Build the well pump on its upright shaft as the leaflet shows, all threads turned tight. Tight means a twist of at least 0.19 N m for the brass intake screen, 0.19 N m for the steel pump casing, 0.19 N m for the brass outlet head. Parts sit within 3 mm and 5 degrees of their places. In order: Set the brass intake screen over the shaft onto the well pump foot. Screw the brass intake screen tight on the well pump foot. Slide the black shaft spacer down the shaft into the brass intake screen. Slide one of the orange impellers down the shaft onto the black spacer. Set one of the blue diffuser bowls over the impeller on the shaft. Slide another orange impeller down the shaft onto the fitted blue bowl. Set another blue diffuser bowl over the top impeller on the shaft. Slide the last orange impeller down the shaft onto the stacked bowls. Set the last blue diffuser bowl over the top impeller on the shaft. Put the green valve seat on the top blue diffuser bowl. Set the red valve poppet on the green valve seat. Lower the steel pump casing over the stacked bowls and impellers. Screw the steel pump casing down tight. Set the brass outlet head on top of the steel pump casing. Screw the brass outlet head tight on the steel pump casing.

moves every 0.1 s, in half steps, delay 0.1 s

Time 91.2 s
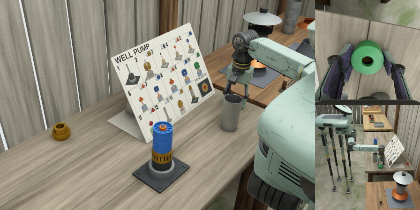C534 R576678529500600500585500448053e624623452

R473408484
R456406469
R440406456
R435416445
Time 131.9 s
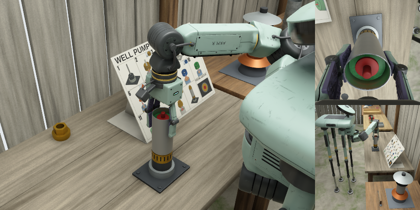C534 R505641438500600500551500414059e589596467

R500502500500628500500e500500500
R500502500500628500500e498506504
R500502500500628500500e496506505
R500502500500626500500e498502501
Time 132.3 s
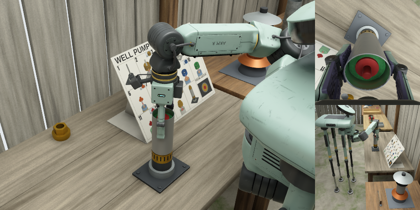C534 R505641438500600500474500403059e589596467

R500502500500626500500e501498497
R500502500500626500500e502496496
R500502500500628500500e497504502
R500502500500626500500e498504504
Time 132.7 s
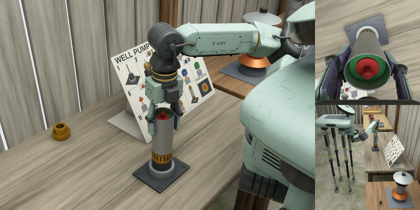C534 R505641438500600500409500459059e589596467

R500502500500628500500e498500501
R500502500500622500500e501496497
R500502500500604500500e505486489
R500502500500574500510
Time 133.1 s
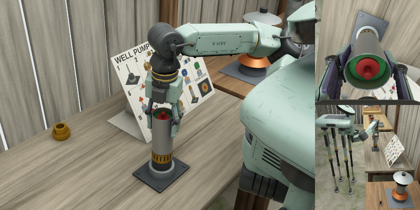C534 R505641439500600500413500550059e590595466

R500502500500544500507
hold
hold
R499500498500492500500
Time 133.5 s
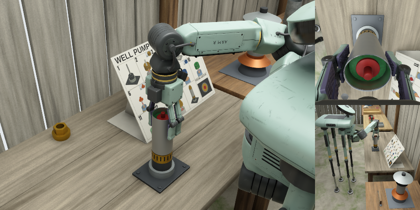C534 R505641439500600500425500566066e591592464

R499500498500460500500
R500500500500422500500
R500500500500394500500e468572545
R500500500500378500500
